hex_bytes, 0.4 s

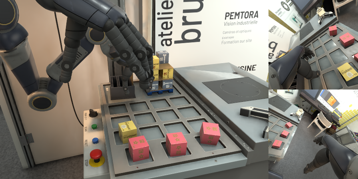R -48 117 287, 0 100 0, 100 0 -4, 96, tips 15 -12 123, 21 106 124, 4 106 125, -13 107 122, -28 104 102. L 3 319 639, 0 100 1, -96 0 -29, 58, tips 15 -10 125, 21 -83 125, 4 -83 125, -13 -84 122, -27 -86 109. Base. Camera 1157, -1 44 90, 100 2 0

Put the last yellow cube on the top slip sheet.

800800800800800800000800800800800800800800800800800800800800800800B3DA339987F580678C651800800800800800800800800800800800800800800800800800800
